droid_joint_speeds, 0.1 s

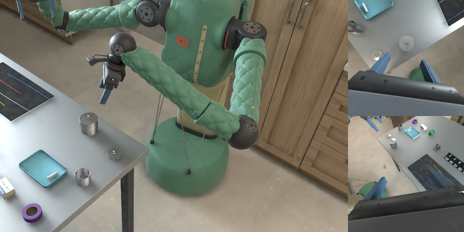R joints 9 67 41 122 -72 97 -17, 519 -539 283, 52 54 -66, 77 -64 8, 110. L joints 82 19 -60 108 -100 100 28, 697 -117 184, 20 -29 -94, -83 -56 0, 80. Torso joints 504. Camera 1572 517 1058, -69 -28 -67, -43 90 7

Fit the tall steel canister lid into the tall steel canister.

done
